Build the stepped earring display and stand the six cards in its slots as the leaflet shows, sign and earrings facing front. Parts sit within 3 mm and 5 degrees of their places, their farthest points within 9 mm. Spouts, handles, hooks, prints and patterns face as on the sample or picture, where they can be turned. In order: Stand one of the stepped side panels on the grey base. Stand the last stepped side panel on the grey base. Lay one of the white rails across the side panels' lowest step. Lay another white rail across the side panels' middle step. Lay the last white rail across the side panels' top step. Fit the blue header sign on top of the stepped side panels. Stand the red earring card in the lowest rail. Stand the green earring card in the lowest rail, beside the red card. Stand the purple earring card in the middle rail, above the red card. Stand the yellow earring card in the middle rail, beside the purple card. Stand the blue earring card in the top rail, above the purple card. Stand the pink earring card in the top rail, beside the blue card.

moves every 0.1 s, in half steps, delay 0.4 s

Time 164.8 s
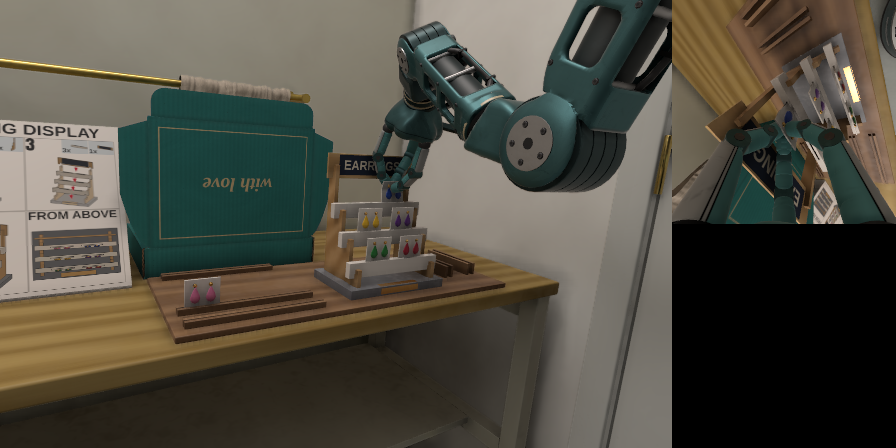C511 R530517447481592534451521416001t500492652i509505652m492504652e558498360

Rt500503499i494498498m503499499
R500502500t500501499i498499499m501500499
Rt500499500i501500500m499500500
Rt500499500i501501500m499501500
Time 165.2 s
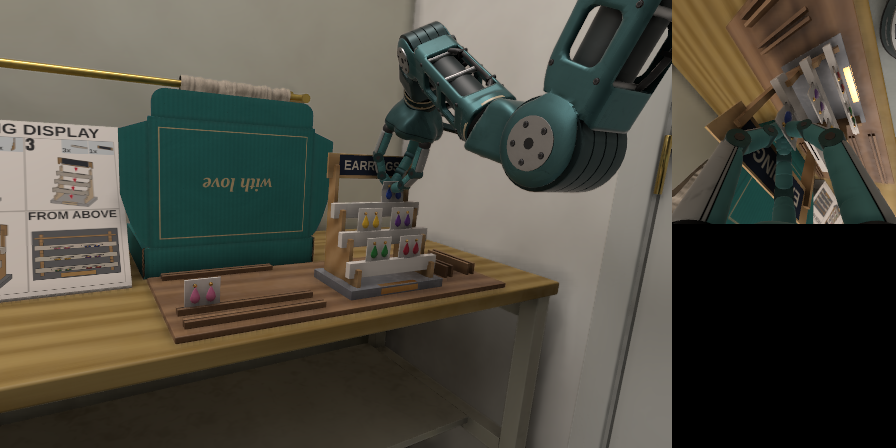C511 R530517447481592534450521416001t500492652i509505652m492504652e558498360

Rt500498500i502501500m498501500
Rt500497500i502501500m497502500
R500502500t500496500i503502500m496502500
Rt500496500
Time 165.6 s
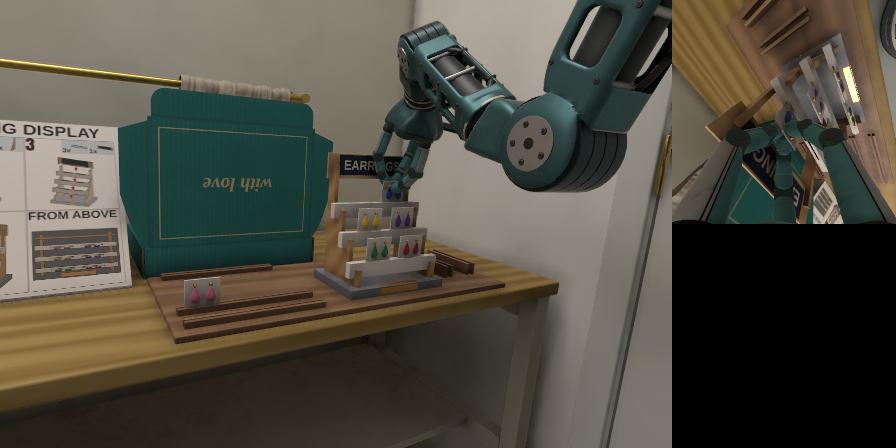C511 R530517447481592534451521416003t500492652i510506653m492505652e558498360

Rt500498500i503502500
Rt500499500i501500500
Rt500499500i499499500
hold
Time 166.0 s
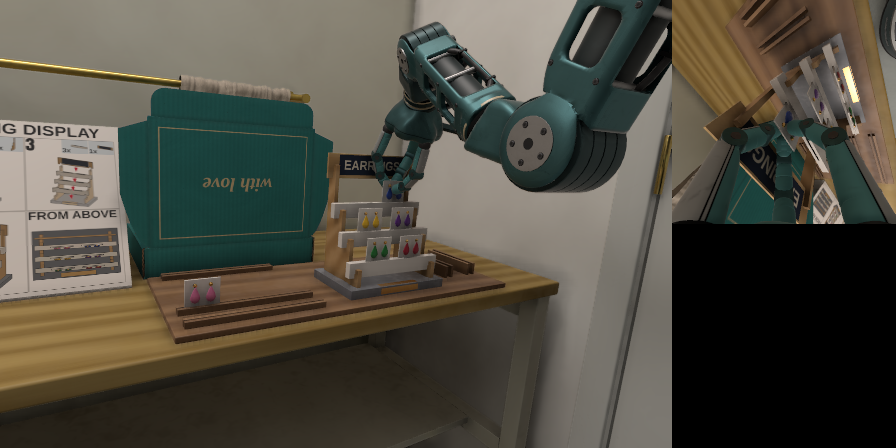C511 R530517447481592534451521416008t500489652i512507652m489506652e558498360

R500498500
R500494500
R500486500
R497478494t500497500i503502500m497502500
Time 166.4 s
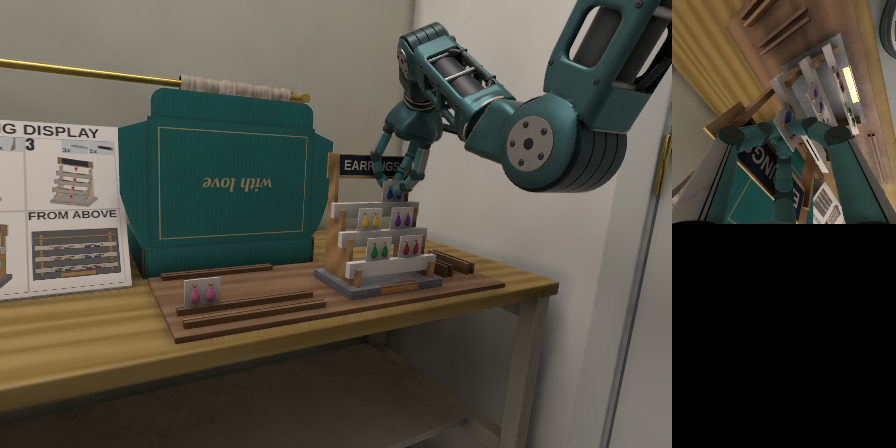C511 R530517447481592534451521416013t500486652i514508653m488507652e558498360

R487472482497500500500
R471472467496500498500t500497500
R452484446493500495500
R436500431490500495500
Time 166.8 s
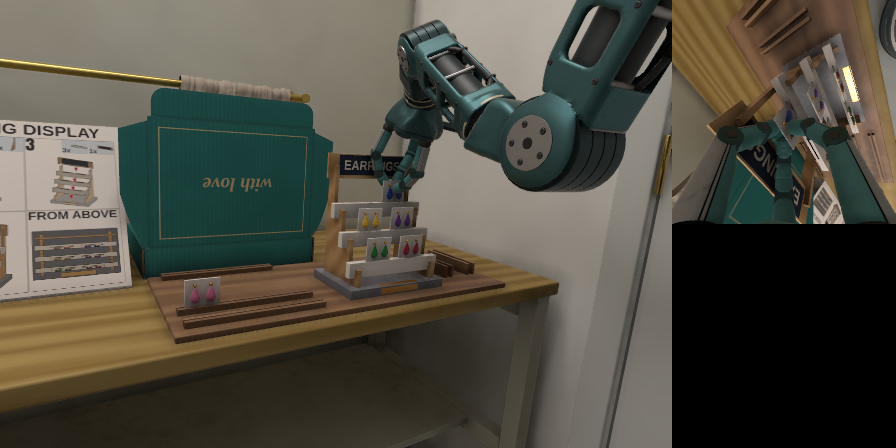C511 R530516447481592534450521416012t500486652i513507653m488507652e558498360

R429512424489500494500
R426516424489500494500
R426522427488500495500
R424524431488502495500
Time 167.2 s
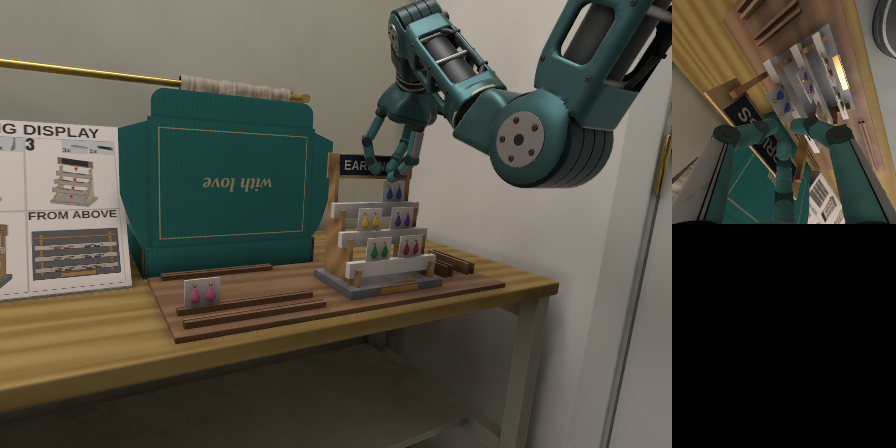C511 R524511440482593532451520415019t500482652i515509653m485509652e555497360

R423528435488502495500
R420530438489500494500
R415532442489500494500
R414536446488500495500
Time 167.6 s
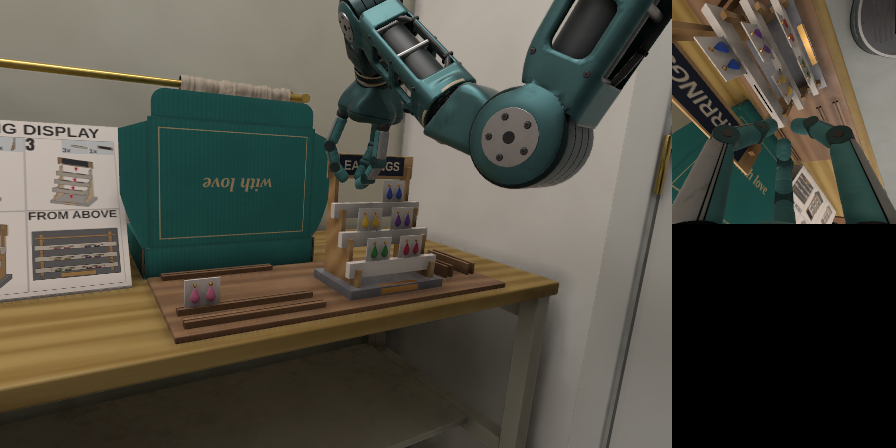C511 R509514424486596525451515414019t500482652i516509653m485509652e548497356

R413538451488500495500
R415540453490500495500
R415542456490500495500
R417548459490500495500
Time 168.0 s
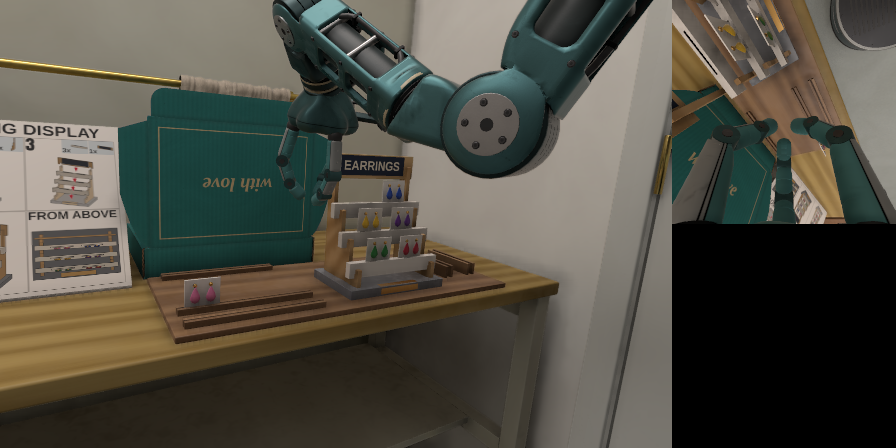C511 R493521411491598517451511414019t500482652i516509653m485509652e539495353

R424552463492500497500
R435552467493500498500
R456548478494502500500
R475542487
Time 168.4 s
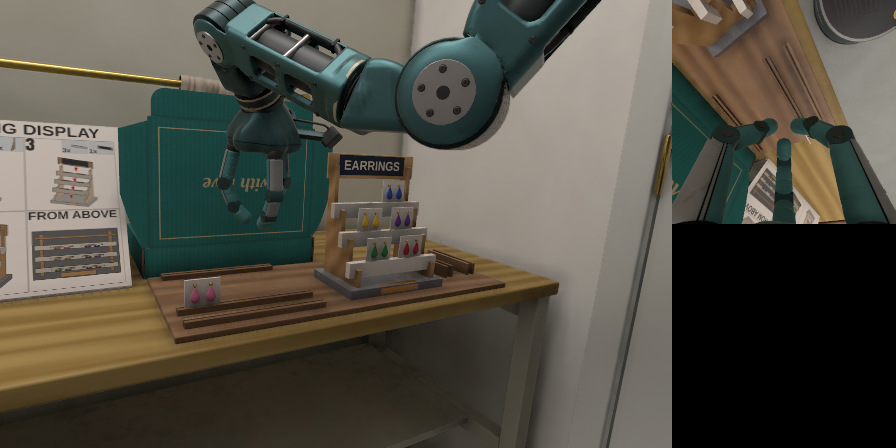C511 R475529401495599510451506413019t500482652i516509653m485509652e527488353

R489530494
R497516497
R500506500
hold
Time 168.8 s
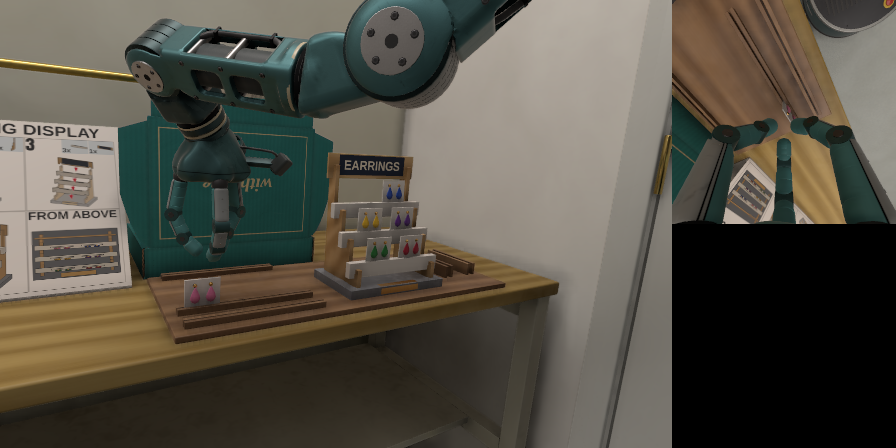C511 R461540394498600505451503413019t500482652i516509653m485509652e516479353

hold
hold
hold
R503512500499498499500
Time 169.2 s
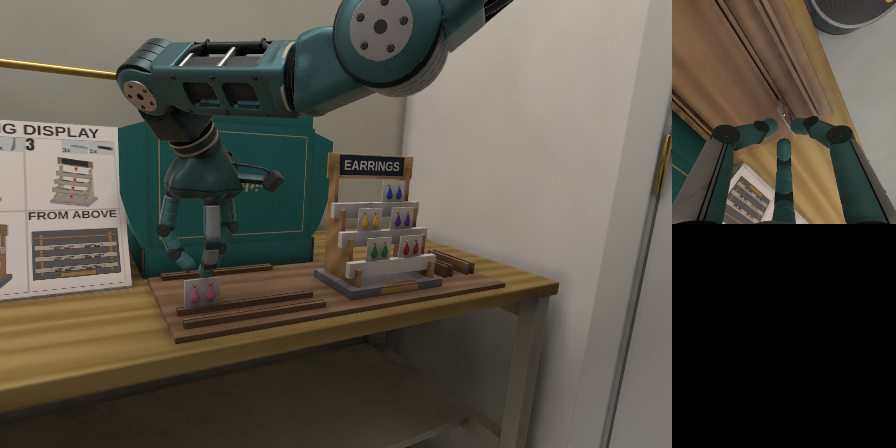C511 R460544393497600505450503413019t500482652i516509653m485509652e514478353

R504524502t500502500i498499500m502499500
R501528501t500503499i496497498m504498498
R500524500t500502500i498499500m502499500
R500516500t500503499i496498499m503498499
Rt500500501i501500501m499500501
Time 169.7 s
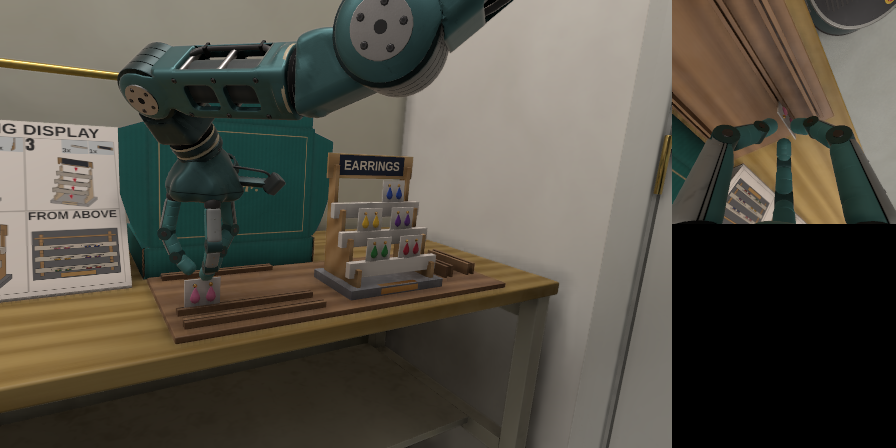C511 R460546393498600504451502413019t500482652i516509653m485509652e514478353

hold
Rt500501501i499499501m501500501
Rt500505500i496498500m504498500
Rt500506500
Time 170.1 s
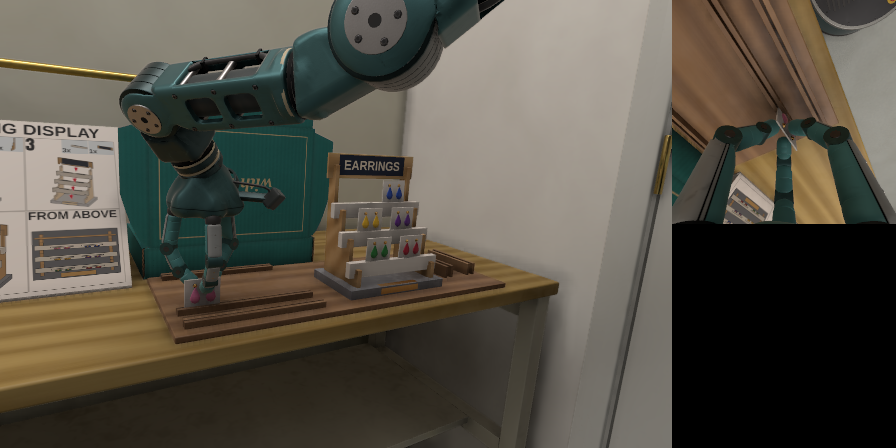C511 R460550393498600504451502413012t500485652i512507652m488507652e513476354

Rt500506500i495497500m505497500
Rt500506500i495497500m504498500
Rt500506500i500500499m504497500
Rt500504498i495497497m503498498
Rt500505496i492496495m506497496
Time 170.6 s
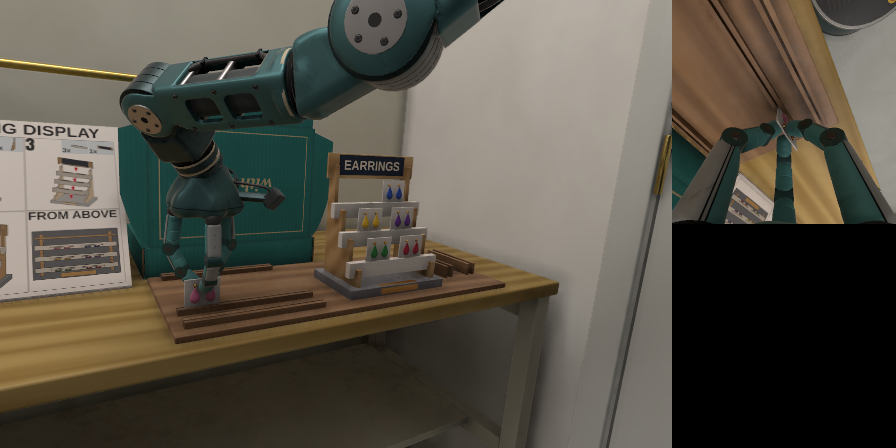C511 R460550393498600504451502413007t500489653i510506653m490506652e513476354

R500500500
R500492500t500506497i491495496m507496497
R500484500m506497497
R500480500
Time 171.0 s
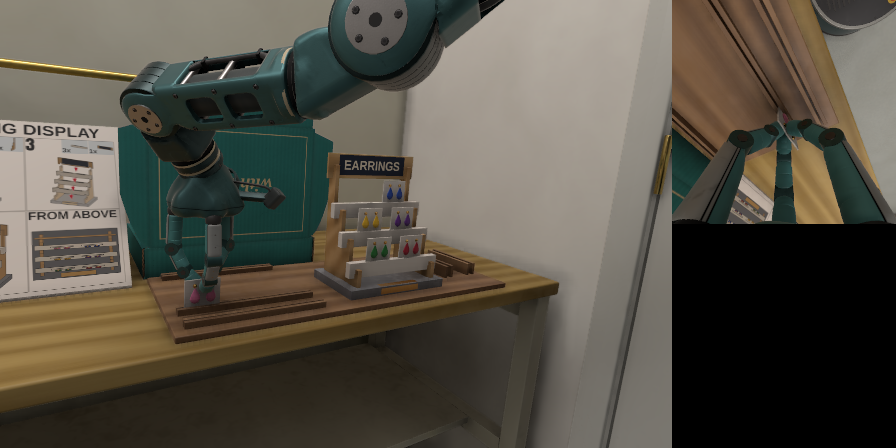C511 R460550393498600504451502413002t500492654i510506653m492505653e513476354

R500482500
R501488499
hold
hold
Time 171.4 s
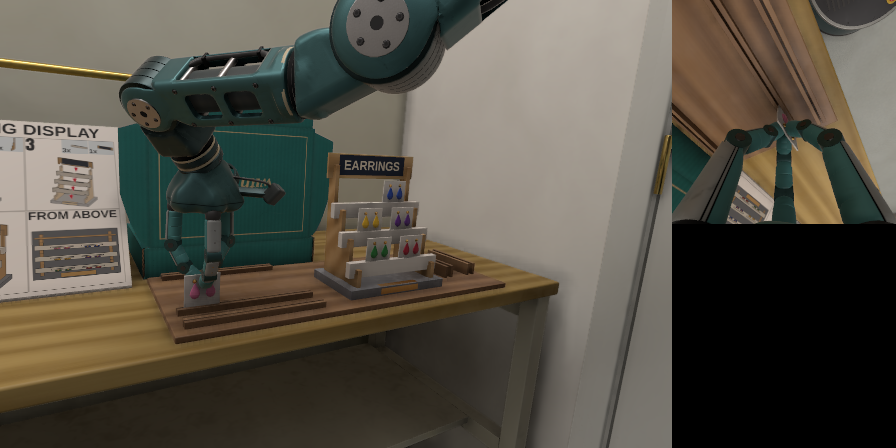C511 R460548393498600504451502413001t500492653i509505653m493504652e513477353

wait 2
R503490503
R507478505
R521464511
R540456518501500501500
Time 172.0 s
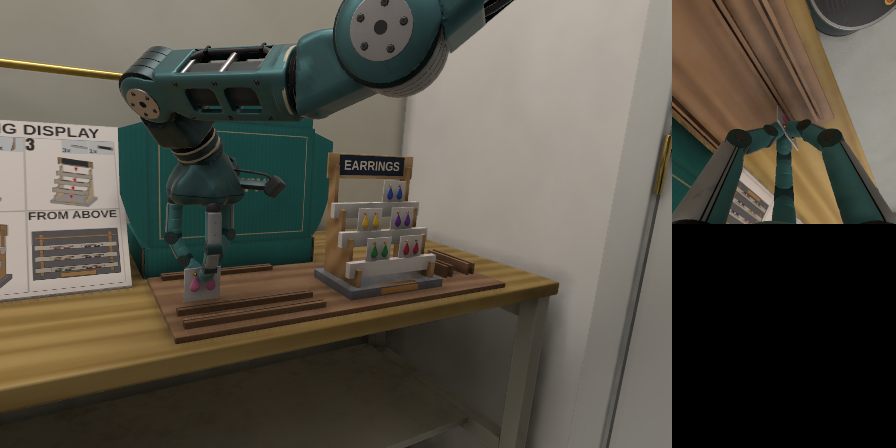C511 R460546393498600504451502413001t500492653i509505653m493504652e514478353

R559450527
R576446534503500500500i491495495m506498497
R584446540503500500500m506498497
R585452544504500502500m506498497
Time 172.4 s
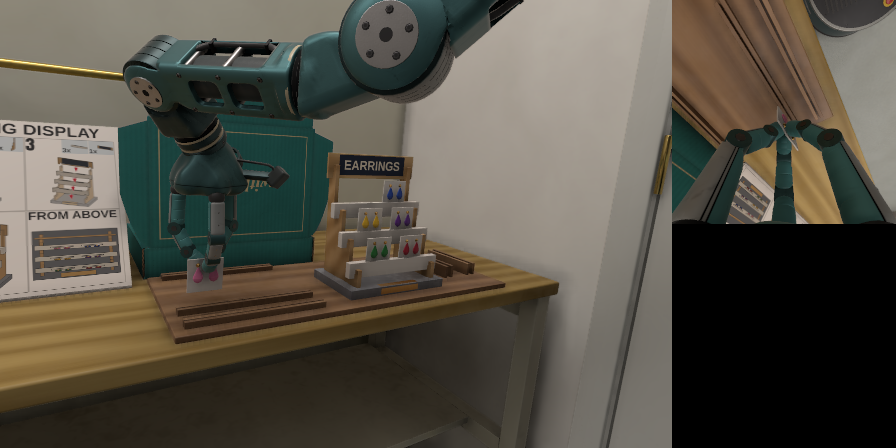C511 R462542394498600504451502413001t500492653i509505653m493504652e516480353

R584454548m506498497
R584456551503500500500m506498497
R582460558503500500500m506498497
R579462564506500500500m506498497
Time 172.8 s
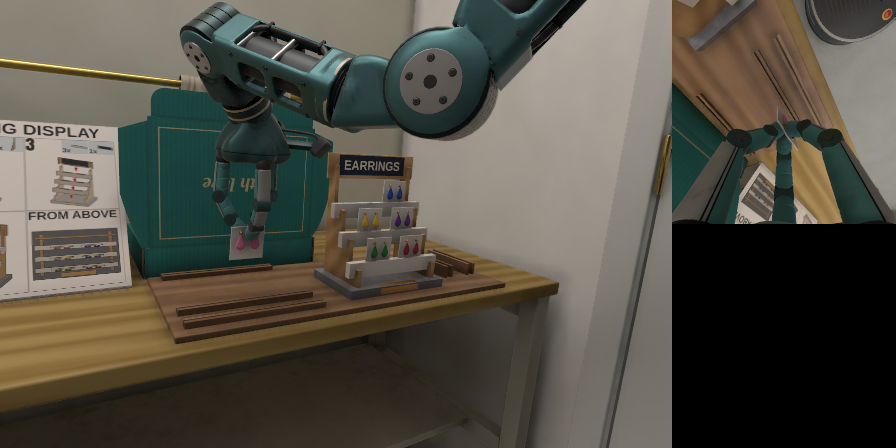C511 R476531401496600506451503413001t500492653i509505653m493504652e527488354

R574464571506500500500m506498497
R568466573504500502500m506498497
R564470574504500502500m506498497
R557476570i490495495m506499497
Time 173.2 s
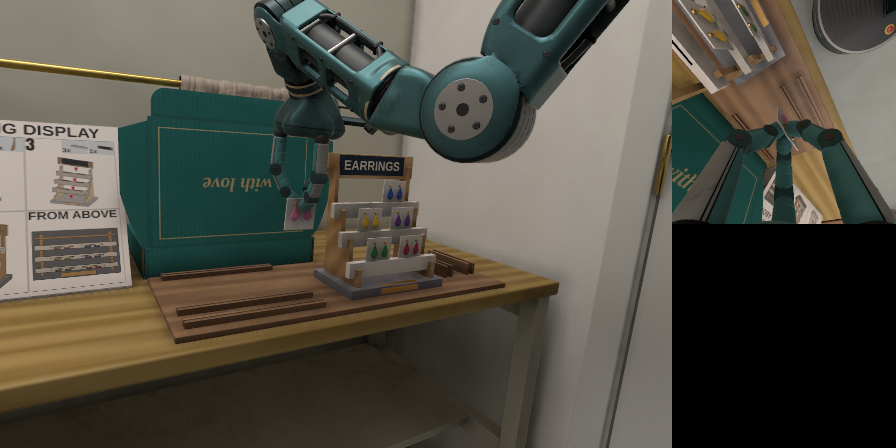C511 R494521412495600508451504413001t500492653i509505653m493504652e537492357

R546486558503500500500i490495495m506499497
R533494543503500500500i490495495m506499497
R520500528i490495495m506499497
R509504513i490495495m506499497
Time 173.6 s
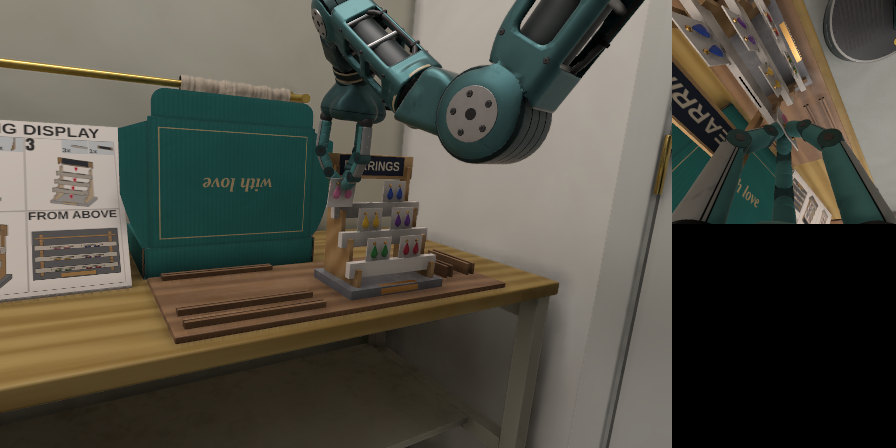C511 R508514427494599511451506413001t500492653i509505653m493504652e542492364

R504504504i490495495m506499497
Ri490495495m506499497
R500500500i490495495m506499498
Ri490495495m506499498
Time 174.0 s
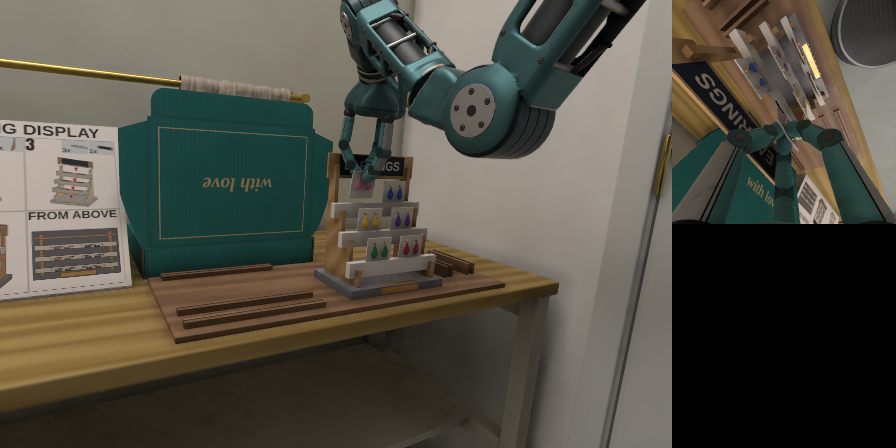C511 R516513436493599512451507413001t500492653i509505653m493504652e545491369

Ri490495495m506499498
Ri490495495m506499497
Ri490495495m506499497
Ri490495495m506499497
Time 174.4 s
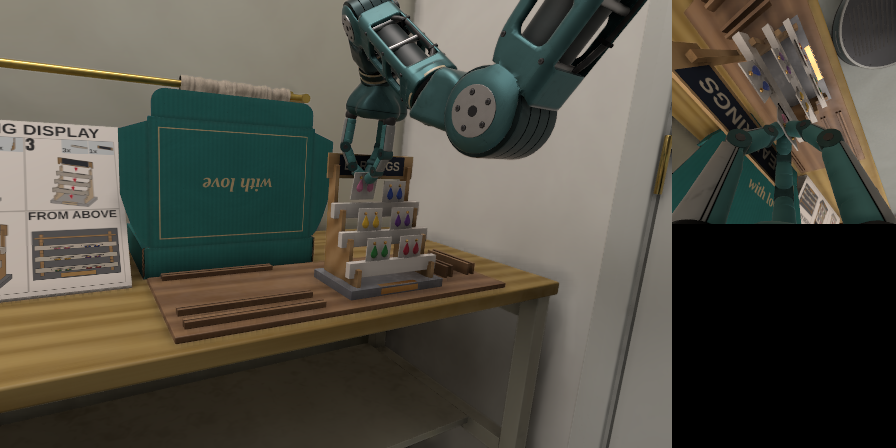C511 R516513437493599513451508413001t500492653i509505653m493504652e545491369

Ri490495495m506499498
R500504500i490495495m506499498
R500508500499500501500i490495495m506499498
R500510500i490495495m506499497
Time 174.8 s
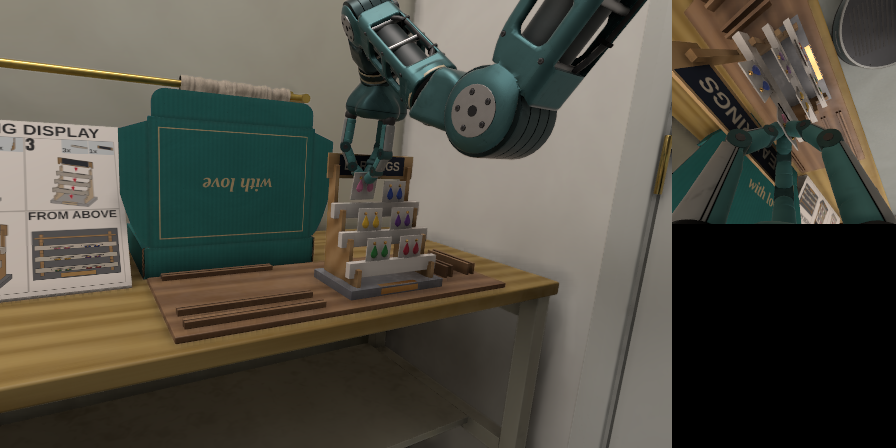C511 R516513437493599513451508413001t500492653i509505653m493504653e545491369

R500510500i490495495m506499497
R499508501510500505500i490495495m506499497
R497506505519500512500t500505498i490495495m506499497
R497506505525500515500i490495495m506499497
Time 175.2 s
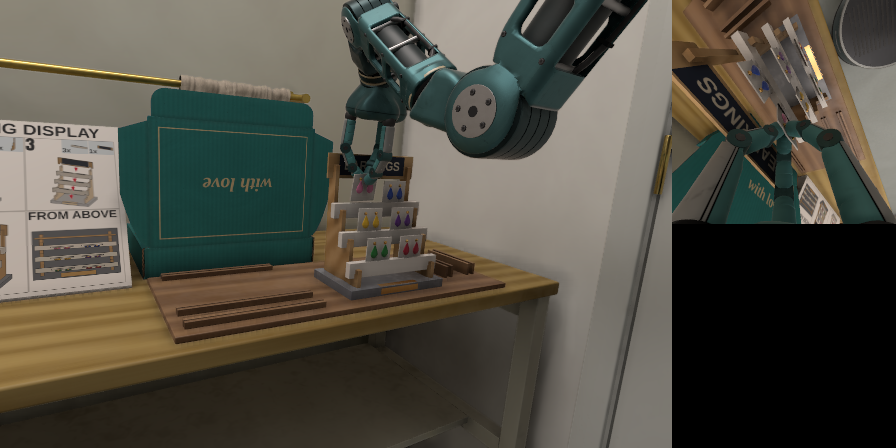C511 R516514437493599512451507413001t500492653i509505653m493504653e545491368

R498506504529500517500i490495495m506499497
R499508501526500514500i490495494m506499497
R500510500514500509500i490495494m506499497
R499512501i490495494m506499497
